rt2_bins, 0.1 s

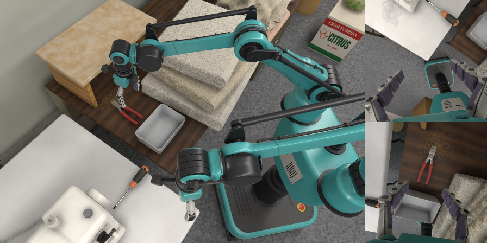R 732 -358 881, -1 0 -100, -63 -77 1, 88. L 597 119 1010, 0 0 -100, 0 -100 0, 116. Camera 691 296 1791, -15 -48 -87, -98 18 7

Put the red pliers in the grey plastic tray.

0 128 128 118 128 128 123 62 128 128 128 128 128 128 0
